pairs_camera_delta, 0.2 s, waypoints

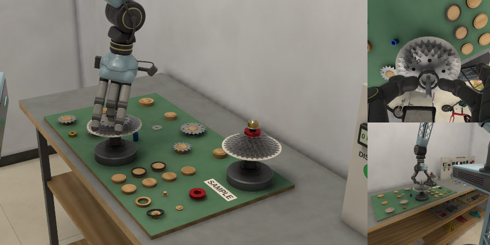R -194 -29 1457, -16 90 41, -5 40 -91, 34, tips 0 -30 158, 30 100 173, 0 27 160, -30 100 174. Camera 740, 1 -91 -42

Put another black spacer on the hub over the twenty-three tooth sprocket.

position x=-1 y=+2 z=+1 rotation rx=-0.3 ry=+2.8 rz=-6.2 grip=-15 thumb thumb_x=+0 thumb_y=+3 thumb_z=-2 index index_x=+0 index_y=+0 index_z=+0 middle middle_x=+0 middle_y=-4 middle_z=-2 ring ring_x=+0 ring_y=+0 ring_z=+0
